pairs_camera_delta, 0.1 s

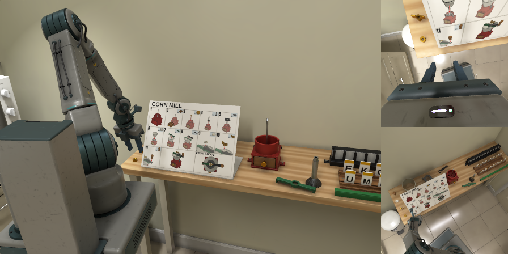R -231 89 1367, 17 78 60, 90 12 -41, 44. Base. Camera 727, -6 -92 -39

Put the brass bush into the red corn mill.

position x=-33 y=+7 z=+48 rotation rx=+4.9 ry=+3.2 rz=-1.2 | base forward=+0 left=+0 turn_left=+0.0
